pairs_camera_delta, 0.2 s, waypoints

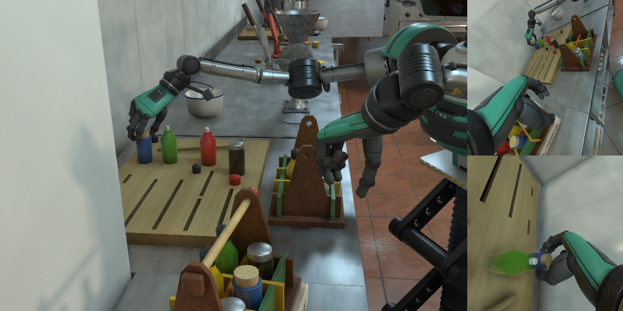R -237 -51 1379, -36 78 52, -58 25 -77, 36, tips 15 20 124, 24 71 126, 6 71 125, -10 40 65, -21 39 59. L 175 40 804, -1 91 42, 59 35 -73, 40, tips 15 -19 124, 24 -75 126, 7 -75 125, -10 -41 66, -21 -39 59. Base. Camera 549, -3 -93 -36

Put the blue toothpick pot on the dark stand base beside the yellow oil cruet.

R: position x=+0 y=-8 z=-3 grip=-16 thumb thumb_x=+2 thumb_y=+19 thumb_z=-4 index index_x=-1 index_y=-10 index_z=-2 middle middle_x=+0 middle_y=-10 middle_z=-3 ring ring_x=+0 ring_y=+0 ring_z=-3 little little_x=+1 little_y=+0 little_z=-3 | L: position x=+0 y=+0 z=+0 grip=+1 thumb thumb_x=+0 thumb_y=+0 thumb_z=+0 index index_x=+0 index_y=+0 index_z=+0 middle middle_x=+0 middle_y=+0 middle_z=+0 little little_x=+0 little_y=+0 little_z=+0 | base forward=+0 left=+0 turn_left=+0.0
